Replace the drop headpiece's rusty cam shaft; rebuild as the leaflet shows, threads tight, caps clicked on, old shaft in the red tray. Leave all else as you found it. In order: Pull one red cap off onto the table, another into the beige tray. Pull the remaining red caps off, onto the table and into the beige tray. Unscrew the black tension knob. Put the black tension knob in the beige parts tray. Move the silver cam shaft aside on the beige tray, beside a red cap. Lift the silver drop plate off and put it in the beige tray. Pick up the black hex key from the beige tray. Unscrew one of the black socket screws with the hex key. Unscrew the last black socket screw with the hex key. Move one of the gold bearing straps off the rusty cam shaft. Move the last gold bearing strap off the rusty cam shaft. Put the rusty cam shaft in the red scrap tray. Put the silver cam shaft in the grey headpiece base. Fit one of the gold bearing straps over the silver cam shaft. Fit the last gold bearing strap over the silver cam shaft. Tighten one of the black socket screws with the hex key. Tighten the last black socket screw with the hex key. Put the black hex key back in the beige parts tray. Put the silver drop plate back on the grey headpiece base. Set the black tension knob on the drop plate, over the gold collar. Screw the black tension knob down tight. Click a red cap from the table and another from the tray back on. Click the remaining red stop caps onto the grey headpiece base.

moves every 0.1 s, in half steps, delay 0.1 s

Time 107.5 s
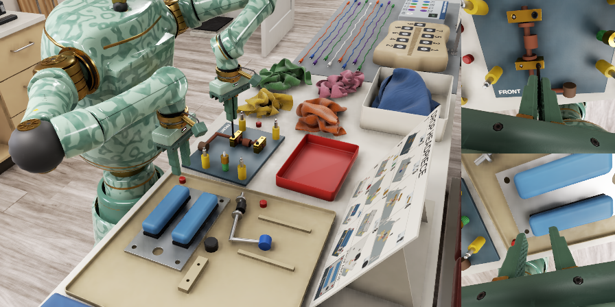C535 R462652460500600500451500413030e410598408 L493656522500600500426500432005e523582584

hold
hold
L497500501501452498500
L497500501499402497500
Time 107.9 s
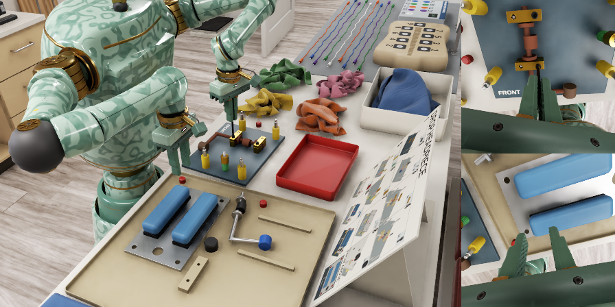C535 R462652460500600500451500413030e410598408 L493656522500600500436500423005e523582584

L497500501499382497500
L498500499500380500500
L498500499500380500500
L500500500498380499500
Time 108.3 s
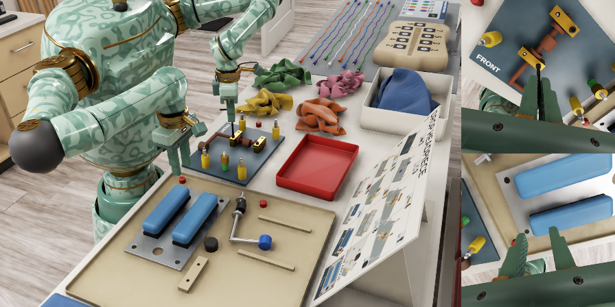C535 R462652460500600500451500413030e410598408 L492656522500600501518501402005e524587584

L500500500498380499500
L500500500500380500500
L500500500501380498500
L500500500501380498500
